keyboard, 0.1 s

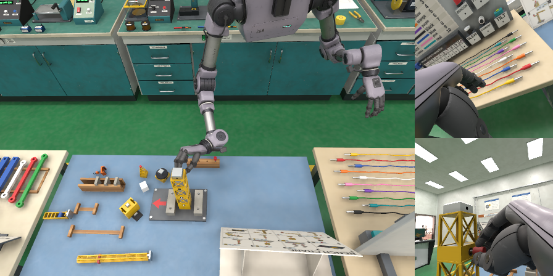R -135 869 515, -43 39 -82, -71 -70 4, 6, tips 15 36 124, 21 58 125, 5 56 126, -12 43 56, -28 40 51. L 660 833 816, 0 100 0, -24 0 97, 96, tips 15 12 123, 26 -105 124, 5 -106 125, -16 -106 122, -40 -102 103. Base. Camera 1802, -3 79 62, 100 4 0

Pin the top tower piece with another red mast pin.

R> s2 x6
